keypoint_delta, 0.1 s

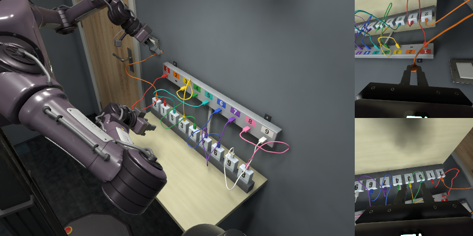R -109 619 717, 43 67 60, -72 -14 68, 36. L -85 446 989, 63 77 15, -36 12 93, 15. Base. Camera 796, 0 63 77, 100 0 0

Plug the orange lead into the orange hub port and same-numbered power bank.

R507508464499493511500486510 L523516480484510497478514525 B500500500
